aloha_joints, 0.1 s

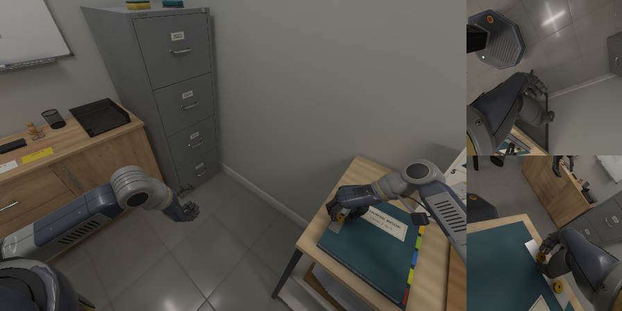R joints 56 63 -71 72 95 -89 -77, 494 -265 49, 0 0 -100, 3 100 0, 25, tips 15 27 124, 24 67 125, 6 66 125, -10 40 66, -22 39 60. L joints 78 66 -92 124 61 -75 -154, 446 217 101, 83 -34 -43, 43 -9 90, 47, tips 15 -16 124, 21 -78 125, 4 -78 125, -13 -78 122, -28 -80 109. Torso joints 528. Base. Camera 116 16 597, 73 14 -66, 19 -98 0
[1.353, 1.153, -1.603, 2.165, 1.062, -1.311, -2.694, 0.49, 0.015, -0.016, 0.124, 0.021, -0.078, 0.125, 0.004, -0.078, 0.125, -0.013, -0.078, 0.122, -0.028, -0.080, 0.109, 0.981, 1.105, -1.244, 1.248, 1.656, -1.559, -1.347, 0.26, 0.015, 0.027, 0.124, 0.024, 0.067, 0.125, 0.006, 0.066, 0.125, -0.010, 0.040, 0.066, -0.022, 0.039, 0.060, 0.528, 0.000, 0.000, 0.000]

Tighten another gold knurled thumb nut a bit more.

[1.353, 1.153, -1.603, 2.165, 1.062, -1.311, -2.694, 0.49, 0.015, -0.016, 0.124, 0.021, -0.078, 0.125, 0.004, -0.077, 0.126, -0.013, -0.078, 0.122, -0.028, -0.081, 0.109, 0.980, 1.102, -1.245, 1.248, 1.653, -1.556, -1.346, 0.26, 0.015, 0.027, 0.124, 0.024, 0.067, 0.125, 0.006, 0.066, 0.125, -0.010, 0.040, 0.066, -0.021, 0.039, 0.059, 0.528, 0.000, 0.000, 0.000]
